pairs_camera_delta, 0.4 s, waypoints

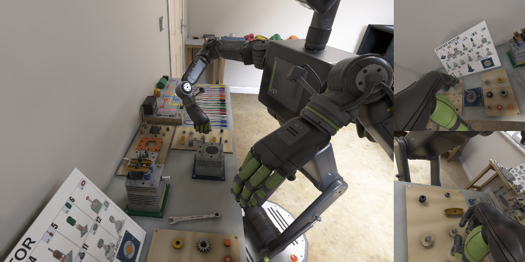R 24 8 1094, 1 84 54, 68 39 -62, 8, tips 17 31 107, 18 64 108, 6 43 74, -10 40 66, -22 39 60. L 127 96 419, -2 83 56, 94 -18 29, 96, tips 15 12 123, 21 -106 124, 4 -106 125, -13 -107 122, -28 -104 102. Base. Camera 652, 2 -83 -56

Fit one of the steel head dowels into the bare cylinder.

R: position x=+6 y=+24 z=+8 rotation rx=+0.1 ry=-0.2 rz=+0.3 grip=+1 thumb thumb_x=+0 thumb_y=+0 thumb_z=+0 index index_x=+0 index_y=-1 index_z=+0 middle middle_x=+0 middle_y=+1 middle_z=+0 ring ring_x=+0 ring_y=+0 ring_z=+0 little little_x=+0 little_y=+0 little_z=+0 | L: position x=+0 y=+0 z=+0 rotation rx=+0.1 ry=+0.0 rz=+0.0 | base forward=+0 left=+0 turn_left=+0.0
